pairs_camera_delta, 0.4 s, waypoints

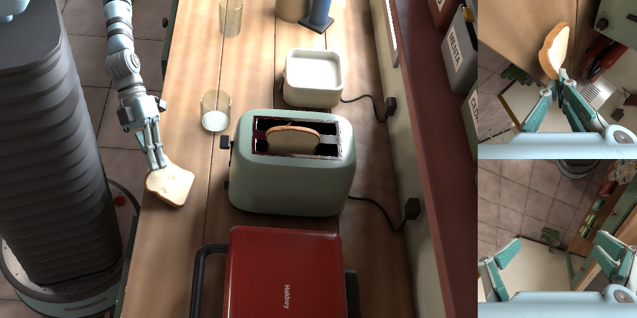R -575 201 792, -4 59 81, 95 -22 21, 120. L -189 10 1210, 31 95 2, 73 -22 -65, 1. Camera 1059, 4 -59 -81

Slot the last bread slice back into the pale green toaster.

R: position x=+1 y=+0 z=+0 rotation rx=+0.0 ry=+0.0 rz=+0.0 | L: position x=+71 y=-9 z=-144 rotation rx=-3.0 ry=-27.9 rz=+0.7 grip=-1
